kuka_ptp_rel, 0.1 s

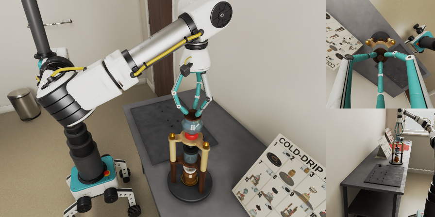R joints 152 72 -124 74 -81 114 74, 469 -537 1138, 0 0 -100, -27 96 0, 27, tips 0 -20 199, 17 10 199, -17 10 199. Torso joints 287. Base. Camera 230 -982 1497, 25 78 -57, 94 -34 -5

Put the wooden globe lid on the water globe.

PTP_REL {A1 0.15, A2 -0.75, A3 0.35, A4 -0.54, A5 0.36, A6 0.58, A7 0.16}
GRIP(49.1)
SET_thumb({thumb_x 0.0, thumb_y -3.0, thumb_z 0.1})
SET_index({index_x 2.7, index_y 1.1, index_z 0.0})
SET_middle({middle_x -2.1, middle_y 1.5, middle_z 0.0})
